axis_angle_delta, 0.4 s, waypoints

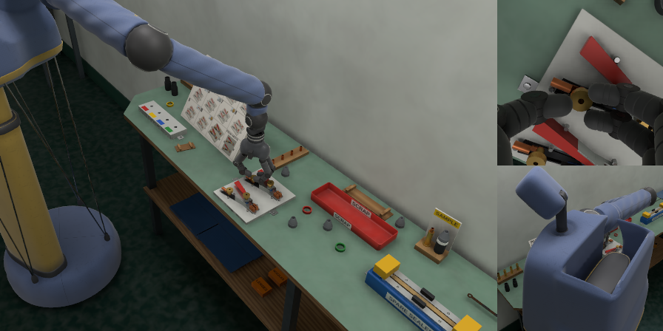R 280 -938 39, 0 1 -100, 15 -99 -1, 13, tips 0 -19 159, 15 17 160, -15 15 159. Base. Camera -876 -1595 1163, 67 40 -63, 52 -85 2

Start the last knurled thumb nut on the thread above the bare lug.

position: 0.0 0.1 -0.3; rotation: 0.00 0.00 -1.00 8.5; gripper: 1.6; thumb: 0.0 -0.2 0.0; index: 0.0 0.1 0.0; middle: 0.0 0.1 0.0
base: 0.0 0.0 0.0
